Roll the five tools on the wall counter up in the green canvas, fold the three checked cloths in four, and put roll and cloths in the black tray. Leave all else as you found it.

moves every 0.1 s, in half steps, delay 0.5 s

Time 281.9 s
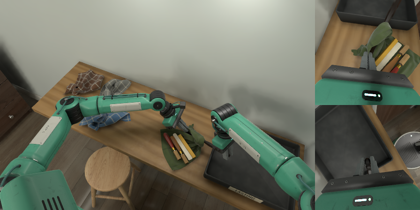C554 R570706342525593472425500433018e589627274 L534725382563573476457507410002e407687384

hold
R504498494
R501500497
R496502501
R493504505
R492506507
R492504507
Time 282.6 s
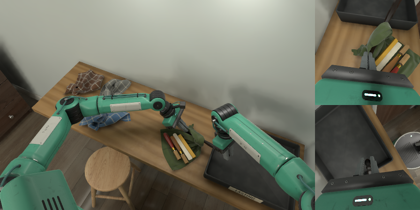C554 R570706342525593472425500433018e589627274 L534725382563573476457507410002e407687385

R494502506
R495500504
R496500499
hold
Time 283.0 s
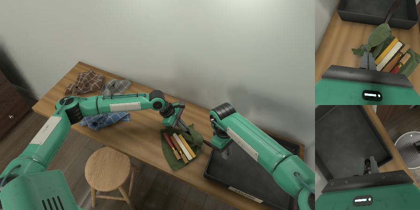C554 R569707343525592471425500434018e588628276 L534725383563574476458507410002e406687385

hold
hold
R502498506500494500500
R507498513500488500500
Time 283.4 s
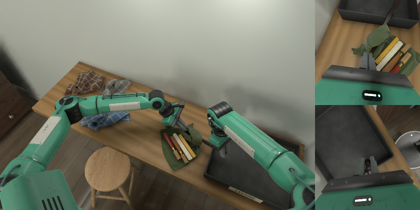C554 R568708345526592471425500434018e587628278 L533726384563574477458507410002e406687385

R511496519499480498500
R515496524499472498500
R516496528500470500500
R516498528500470500500
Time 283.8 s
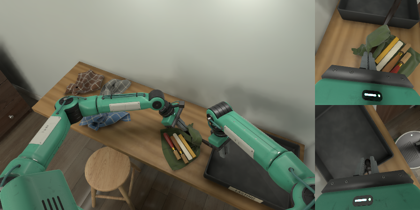C554 R568709345526592471425500434018e587628278 L533726384563574477458507410002e406687385

R514498529500470500500
R514498529502470499500
R512498530502470499500
R512498528499468498500e492500513
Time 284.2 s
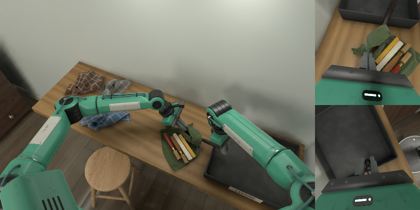C554 R570709349530592474435500424018e586629280 L533726384563574477458507409002e406687385

R512496530499468498500
R512496530500470500500
R512498530501470502500
R512498530501470502500
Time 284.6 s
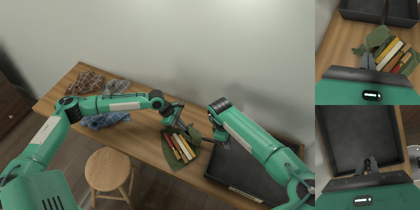C554 R574709355534592481453500412018e586630281 L533726384563574477458507409002e406687385

R511498530500470500500
R507500532500470500500
R505502532501470502500
R503502533501470502500
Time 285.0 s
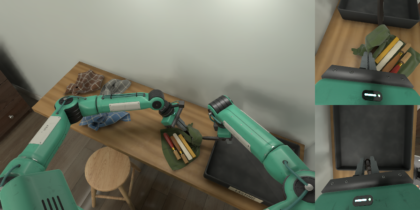C554 R576709362538592489474500403018e585630283 L533726384563574477458507409002e406687385

R500502536501468502500
R498502537499468503500
R495502535499470503500
R495504535501470502500
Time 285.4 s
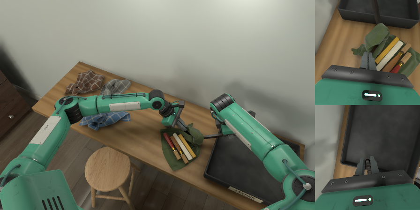C554 R579709370538592499498499400018e585632284 L533726384563574477458507409002e406687385

R493504534501468502500
R494504532500468500500
R492504530499470503500
R491504529499470503500
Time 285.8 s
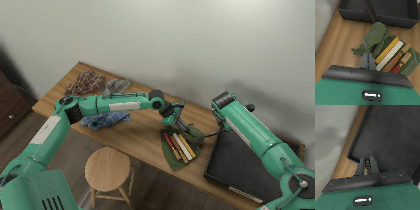C554 R579710377535593507520499402018e584634287 L533726384563574477458507409002e406687385

R488508525496470506500
R487510524494470506500
R487512524492472507500e486520526
R485514522492472507500e484518527
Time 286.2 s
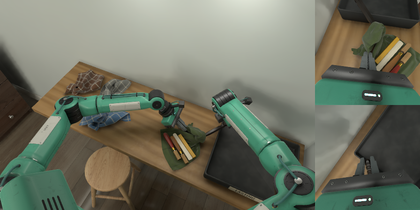C554 R578711384532594513539500408018e584636289 L533726384563574477458507409002e406687385

R483516523492470507500
R483516523494470506500
R482518521494470506500
R479518520492472507500
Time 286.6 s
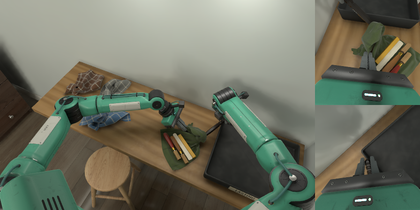C554 R576713390525595517558499418018e583640291 L533726384563574477458507409002e406687385

R479518518492474507500
R484516514495476504500
R486512509497482503500
R491506503496486501500
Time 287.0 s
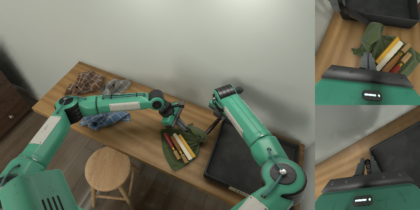C554 R573717396516597516573499432018e580644296 L533726384563574477458507409002e406687385

R494502500498492501500
R497500499
R499498498
hold
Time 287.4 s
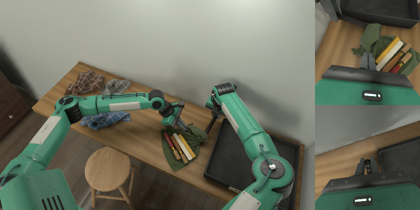C554 R569721400508599513585500448018e576650302 L533726384563574477458507409002e406687385

hold
R499502498498498501500
R497506499496498501500
R497514497492498503500
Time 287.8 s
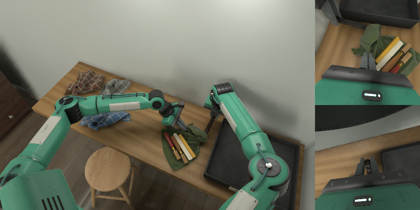C554 R568722401507599512587500451018e576650302 L533726384563574477458507409002e406687385

R497516497491498503500
R497518497491498505500
R495520498493498505500
R497518497492500503500
R499514498492500503500
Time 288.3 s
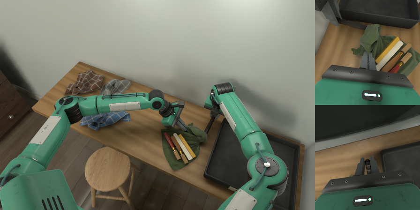C554 R567723401505599510587500451018e575651303 L533726384563574477458507409002e406687385

R497510497494498502500
R497508497496498501500
hold
hold
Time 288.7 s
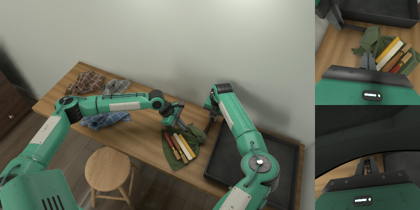C554 R567728401502600504587500451018e573655306 L533726384563574477458507409002e406687385

hold
R499498498502498499510
hold
R499498498500498500509
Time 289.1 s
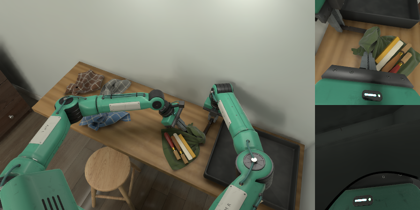C554 R567730401500600500587500451018e570657308 L533726384563574477458507409002e406687385

hold
hold
hold
hold
